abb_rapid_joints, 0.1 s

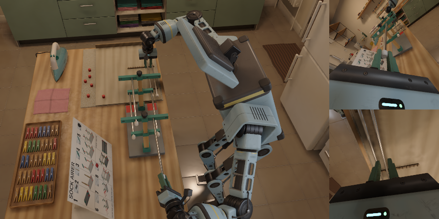R joints 121 83 -105 104 -92 80 -70, 428 -494 86, 1 0 -100, 100 2 1, 21. L joints 42 51 19 89 -49 96 -115, 446 404 274, 19 -97 -12, -58 -1 -82, 17. Torso joints 418. Base. Camera 532 995 1384, -9 -65 -76, -99 12 2
T_ROB_R: MoveAbsJ [121.0,82.5,-104.7,103.9,-91.6,80.4,-69.8], vmax, fine, tool0;
T_ROB_R: g_MoveTo 20.7;
T_ROB_L: MoveAbsJ [42.2,51.3,19.1,89.4,-48.8,96.4,-115.0], vmax, fine, tool0;
T_ROB_L: g_MoveTo 16.7;
Set_torso [417.7];
Set_base [0.0,0.0,0.0];

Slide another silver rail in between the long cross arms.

T_ROB_R: MoveAbsJ [121.2,81.2,-110.3,102.7,-91.9,75.5,-70.2], vmax, fine, tool0;
T_ROB_L: MoveAbsJ [40.1,48.9,18.5,96.5,-50.6,91.3,-112.4], vmax, fine, tool0;
T_ROB_L: g_MoveTo 0.0;
